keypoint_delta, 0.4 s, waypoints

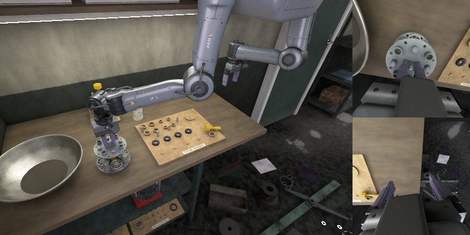R 360 517 1098, 0 100 0, 77 0 64, 94. L -262 585 586, 0 100 0, 85 0 53, 22. Base. Camera 1519, 2 60 80, 100 -4 0

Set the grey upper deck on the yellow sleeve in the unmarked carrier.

R500500500 L500510500482500488519500511 B500500500
